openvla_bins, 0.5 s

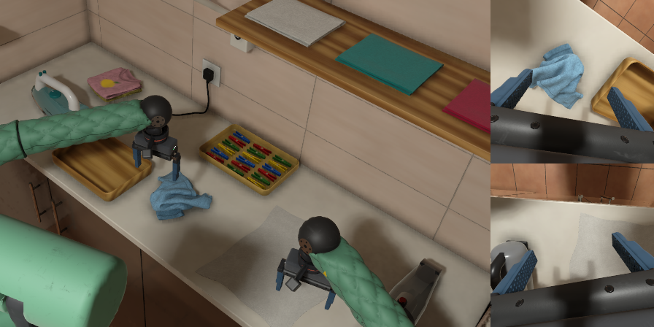R 137 307 1351, -9 73 68, -92 -31 22, 110. L -254 16 1650, -9 73 68, -92 -32 22, 110. Base. Camera 1340, 8 -73 -68

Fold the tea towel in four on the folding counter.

127 126 129 128 128 128 255 126 128 130 128 128 128 255 169 194 108
